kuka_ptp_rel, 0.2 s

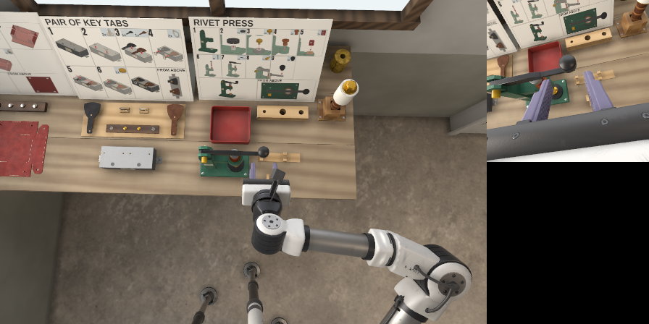R joints -24 108 -77 119 -114 86 85, 332 543 266, 33 64 -69, 88 -47 -1, 46. Torso joints 599. Camera 230 450 1066, 8 16 -98, 89 -45 -1

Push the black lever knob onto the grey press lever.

PTP_REL {A1 0.77, A2 1.01, A3 3.00, A4 2.79, A5 2.38, A6 2.52, A7 1.50}
